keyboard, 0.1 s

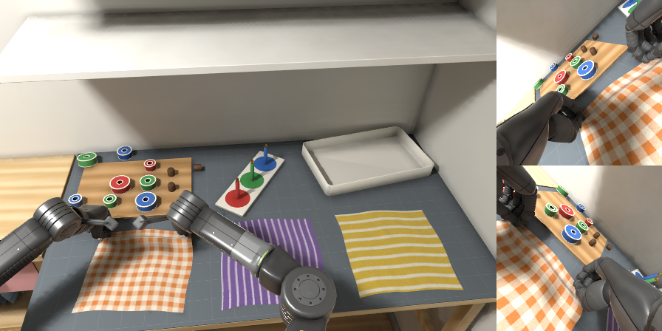R -166 842 674, 0 100 0, -27 0 96, 0, tips 18 53 116, 22 58 123, 5 44 121, -13 54 122, -28 56 109. L -366 842 657, 1 100 0, -7 1 -100, 0, tips 16 -57 116, 22 -60 123, 4 -57 123, -12 -59 122, -27 -61 110. Base. Camera 855, 0 67 74, 100 -1 0

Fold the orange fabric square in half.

R> r3 thumb -1 3 -1 index 0 -1 -1 ring 0 -2 0 little 0 -2 0 L> r4
